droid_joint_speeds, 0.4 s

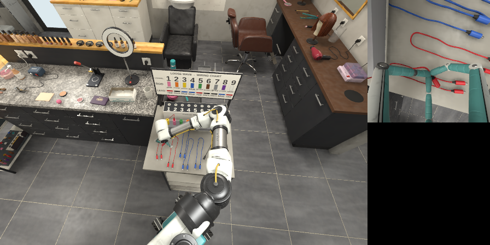R joints 77 56 -110 110 66 -65 -57, 513 -303 904, 5 -5 -100, -47 88 -7, 0, tips 0 0 166, 8 6 167, -7 4 166. Torso joints 533. Base. Head -42 57. Camera 27 -57 2044, 40 -35 -85, -66 -75 0

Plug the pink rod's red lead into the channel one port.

[0.16, 0.00, -0.06, 0.30, -0.55, -0.37, 0.03, 1.00, 0.000, 0.000, 0.000, 0.000, 0.000, 0.000, 0.000, 0.000, 0.000, 0.000, 0.000, 0.000, 0.000, 0.00, 0.00]
